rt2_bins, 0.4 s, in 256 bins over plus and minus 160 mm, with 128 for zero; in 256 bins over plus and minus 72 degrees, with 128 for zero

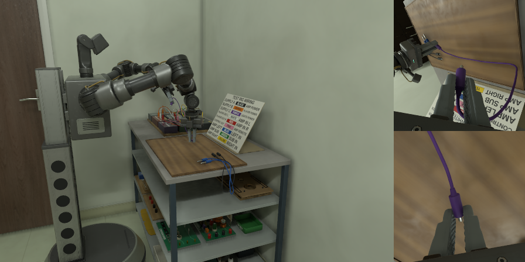R 539 -164 73, 2 2 -100, 80 -60 0, 12. L 527 162 232, 8 -74 -67, 51 61 -61, 12. Base. Camera 39 -1516 501, 35 90 -26, 93 -36 0

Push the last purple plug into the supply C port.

0 118 181 187 142 118 129 255 131 212 118 172 97 126 255 128 128 128
